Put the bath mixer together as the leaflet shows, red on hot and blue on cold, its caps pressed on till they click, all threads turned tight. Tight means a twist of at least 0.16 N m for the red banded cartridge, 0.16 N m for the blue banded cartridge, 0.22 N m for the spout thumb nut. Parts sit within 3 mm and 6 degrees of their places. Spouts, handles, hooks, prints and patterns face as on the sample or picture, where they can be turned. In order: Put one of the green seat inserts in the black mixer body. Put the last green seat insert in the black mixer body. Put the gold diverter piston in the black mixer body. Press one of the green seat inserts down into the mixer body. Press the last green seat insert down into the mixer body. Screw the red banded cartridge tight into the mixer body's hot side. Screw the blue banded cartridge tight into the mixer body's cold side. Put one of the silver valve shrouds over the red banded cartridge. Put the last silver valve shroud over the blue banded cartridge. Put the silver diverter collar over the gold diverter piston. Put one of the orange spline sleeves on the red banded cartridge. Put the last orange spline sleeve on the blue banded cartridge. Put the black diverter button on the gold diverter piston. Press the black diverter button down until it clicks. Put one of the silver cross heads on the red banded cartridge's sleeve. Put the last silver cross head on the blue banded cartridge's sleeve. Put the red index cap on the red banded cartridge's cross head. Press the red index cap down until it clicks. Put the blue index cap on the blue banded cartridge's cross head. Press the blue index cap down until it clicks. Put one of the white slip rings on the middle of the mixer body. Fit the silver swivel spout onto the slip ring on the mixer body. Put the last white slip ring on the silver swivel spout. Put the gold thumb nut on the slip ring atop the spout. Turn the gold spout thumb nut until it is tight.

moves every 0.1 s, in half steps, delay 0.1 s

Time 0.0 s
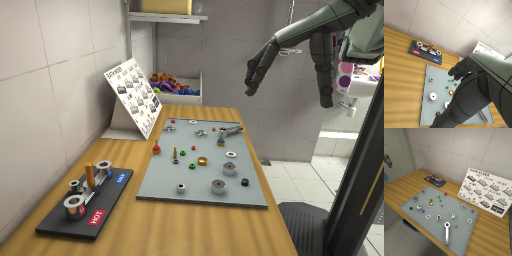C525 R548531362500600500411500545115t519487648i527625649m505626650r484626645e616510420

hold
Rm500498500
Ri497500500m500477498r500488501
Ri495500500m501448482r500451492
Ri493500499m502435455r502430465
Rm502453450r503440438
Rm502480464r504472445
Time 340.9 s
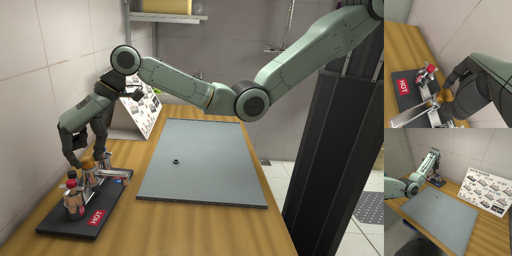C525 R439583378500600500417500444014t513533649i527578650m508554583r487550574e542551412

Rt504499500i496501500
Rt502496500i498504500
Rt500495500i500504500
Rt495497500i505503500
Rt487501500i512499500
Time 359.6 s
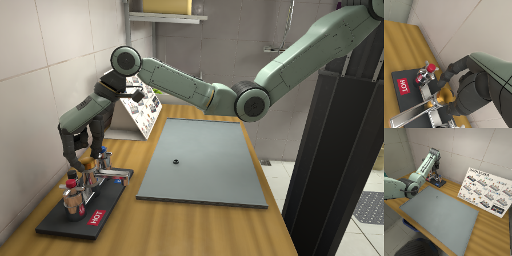C525 R439584378500600500417500444008t499537649i541575650m508554582r487550572e543551412

Rt510507500i494492498m500500501
Rt510506500i494493498
Rt511505499i494494497r500500501
Rt512505499i493494497
Rt512506498i492494497m500500501
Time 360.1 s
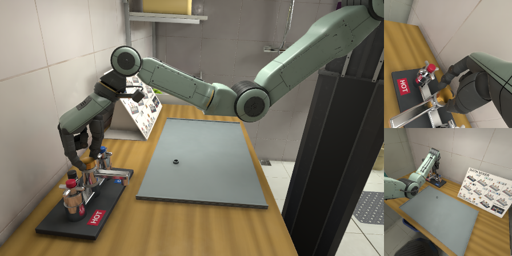C525 R439584378500600500417500444005t503539649i536573650m508554583r487550573e543551412

Rt513507498i491493497
Rt514508497i492492497
Rt513510497i493491497
Rt512511497i495490497
Rt505499500i496501500
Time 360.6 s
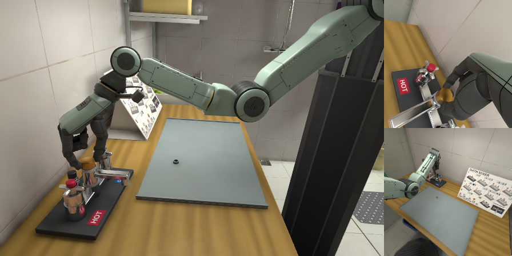C525 R439584378500600500417500444014t515533649i525579650m508554584r487550574e543551412

Rt502497500i498504500
Rt501495500i499505500
Rt497497500i503503500
Rt490500500i511500500
Rt483506500i517494500
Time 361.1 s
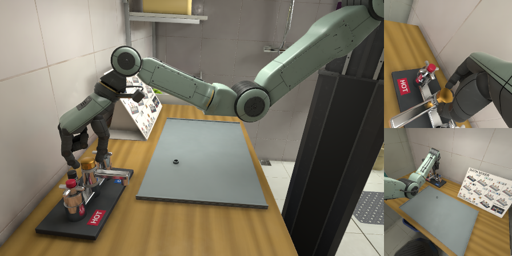C525 R439584378500600500417500444022t519528649i521584650m508554584r487550574e543551412

Rt483510500i517491500
Rt490510499i510490499
Rt500511499i501490498
Rt507512499i494489497
Rt509511499i493489497
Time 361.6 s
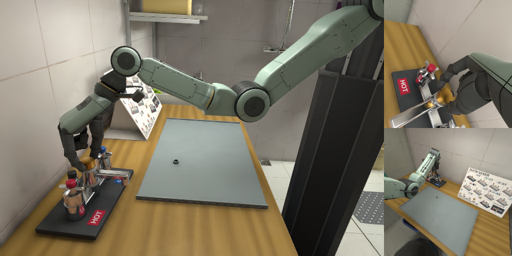C525 R439584378500600500417500444007t499538649i541574650m508554584r487550574e543551412

Rt510506500i494493498
Ri494493498
Rt512505500i493494498
Rt512506498i492494497
Rt514506498i492494497
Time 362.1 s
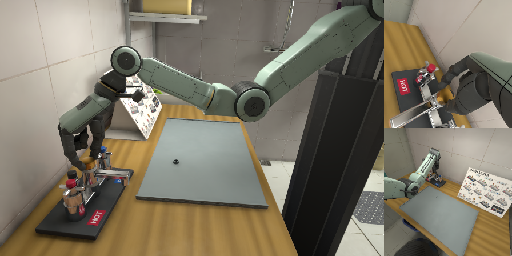C525 R439584378500600500417500444006t504538649i536573650m508554584r487550574e543551412

Rt514508498i492493497
Rt513509497i492492497
Rt511511497i493491497
Rt509511497
Rt503498500i497502500
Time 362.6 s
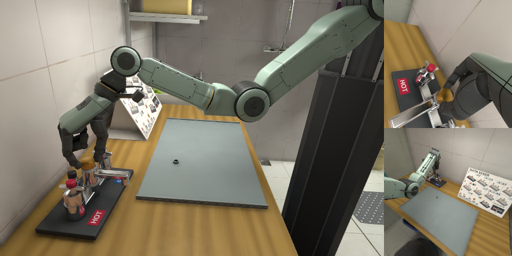C525 R439584378500600500417500444015t516532649i523579650m508554584r487550574e543551412

Rt501496499i499505500
Rt499496499i502505500
Rt492498500i508502500
Rt485503500i515497500
Rt481509500i517492500
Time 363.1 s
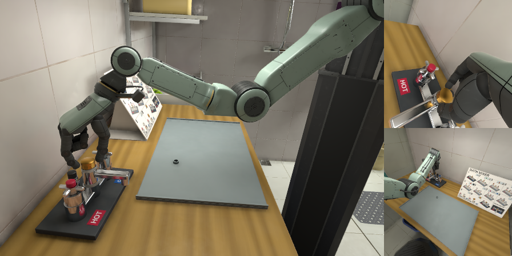C525 R439584378500600500417500444021t519528648i521584650m508554584r487550574e543551412

Rt487511500i513490500
Rt496511500i504490499
Rt505511500i496489498
Rt510512499i493488497
Rt510506500i494492498
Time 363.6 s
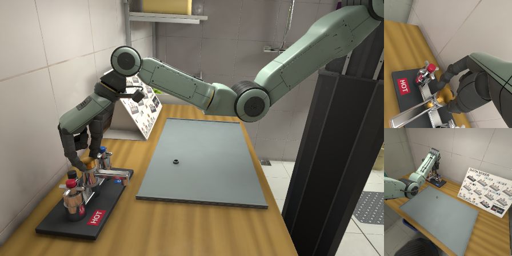C525 R439584378500600500417500444004t499540649i540573649m508554584r487550574e543551412

Rt510506500
Rt511505499i494493497
Rt512505499i493494497
Rt513506498i491494497
Rt514507498i491493497
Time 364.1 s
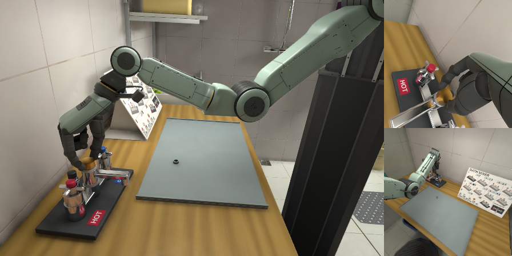C525 R439584378500600500417500444007t504538649i535574650m508554584r487550574e543551412

Rt514508497i491492497
Rt513510497i493491497
Rt511511497i495490497
Rt504499500i497501500
Rt502496500i499504500
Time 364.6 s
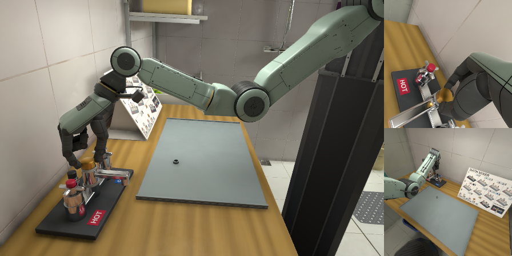C525 R439584378500600500417500444015t517532649i522579650m508554584r487550574e543551412

Rt500496500i500505500
Rt496497500i505503500
Rt487501500i512499500
Rt482507500i517493500
Rt483510500i516491500
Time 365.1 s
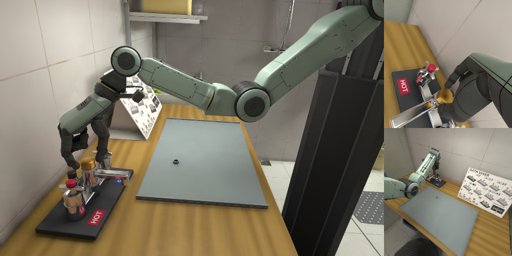C525 R439584378500600500417500444022t517528649i523584650m508554584r487550574e543551412

Rt492510499i508491499
Rt502511499i499490498
Rt509512499i494488497
Rt511507500i494491498
Ri494493498
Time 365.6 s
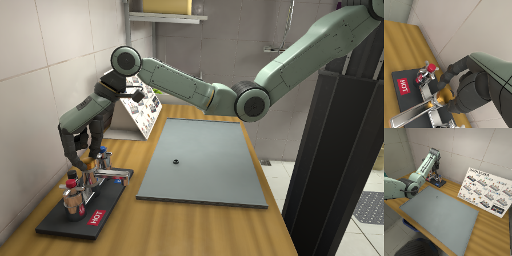C525 R439584378500600500417500444002t501541648i539571649m508554584r487550574e543551412

Rt510505500
Rt511505499i493494497
Rt512506498i492494497
Rt514506498i491494497
Rt514508497i491493497
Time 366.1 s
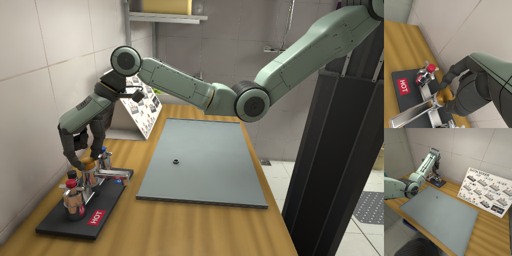C525 R439584378500600500417500444009t506537649i533575650m508554584r487550574e543551412

Rt513509497i492491497
Rt512511497i494490497
Rt506499500i496501500
Rt503498500i498503500
Rt501496500i500505500
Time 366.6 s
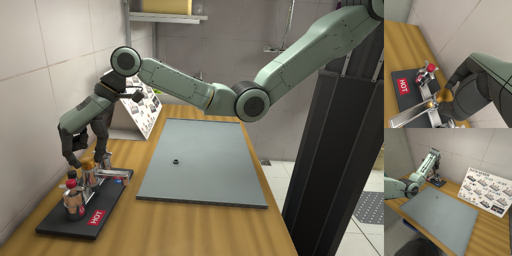C525 R439584378500600500417500444016t518532649i521580650m508554584r487550574e543551412

Rt498497500i502503500
Rt491499500i510501500
Rt484504500i516495500
Rt482509500i517491500
Rt488510500i511490500
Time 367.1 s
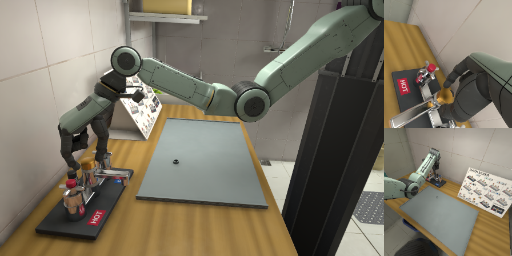C525 R439584378500600500417500444021t513528649i527584650m508554584r487550574e543551412

Rt498511500i502490499
Rt506512499i495489498
Rt510512499i493489497
Rt510506500i494492498
Rt510505500i494493498
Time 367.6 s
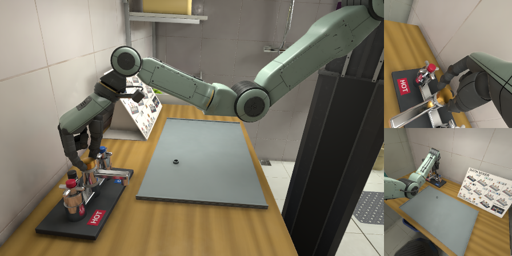C525 R439584378500600500417500444002t501541649i538571650m508554584r487550574e543551412

Rt511505499i493494497
Rt512506498i493494496
Rt513507498i492493497
Rt513508498i492493497
Rt513509497i492492497
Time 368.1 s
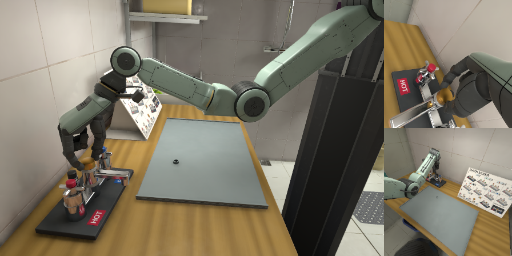C525 R439584378500600500417500444010t508536649i532576650m508554584r487550574e543551412

Rt512510497i493491497
Rt511511497
Rt504499500i497502500
Rt501496499i499505500
R502498498i501505500
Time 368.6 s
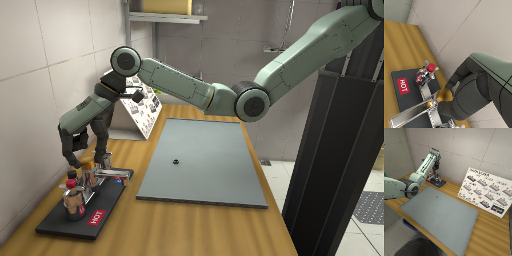C525 R439584378500600500417500444016t519531649i521580650m508554584r487550574e543551412

Rt494498500i506502500
Rt486502500i513498500
Rt481508500i517492500
Rt484510500i515491500
Rt494510500i506490499
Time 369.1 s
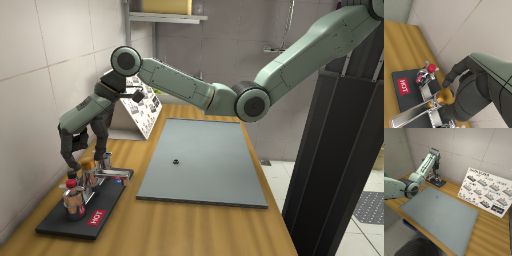C525 R439584378500600500417500444020t509529649i530583650m508554584r487550574e543551412

Rt504511499i498490498
Rt510512499i493488497
Rt511507500i494492498
hold
Rt511505500i494493498
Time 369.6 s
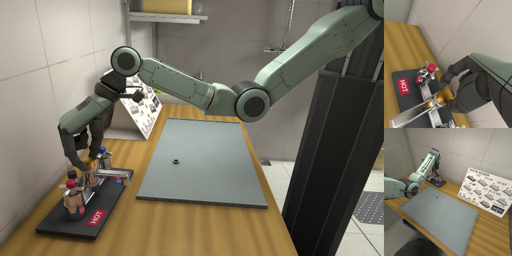C525 R439584378500600500417500444003t501541649i538571650m508554584r487550574e543551412

Rt512506499i493494497
Rt513506498i492494497
Rt514507498i491493497
Rt514508497i492492497
Rt513510497i492491497
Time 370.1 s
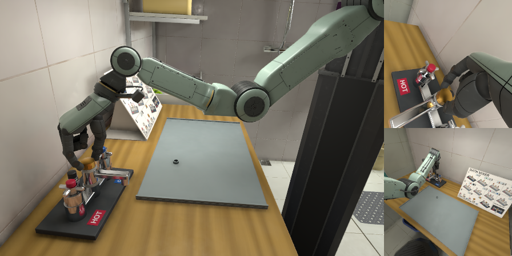C525 R439584378500600500417500444011t509535649i530577650m508554584r487550574e543551412

Rt512511497
Rt506500500i496501500
Rt503497500i498504500
Rt502496500i499505500
Rt497497500i503503500
